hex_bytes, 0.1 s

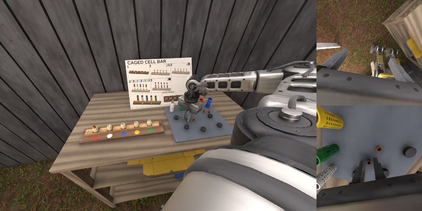R 157 415 416, 0 100 0, 67 0 -74, 22. L -446 119 -99, 0 100 0, 72 0 69, 110. Base. Head -44 38. Camera 437, 0 62 78, 100 0 0

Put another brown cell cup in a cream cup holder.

7FC7FD809800800800CC8800800800800800800000800800800800800
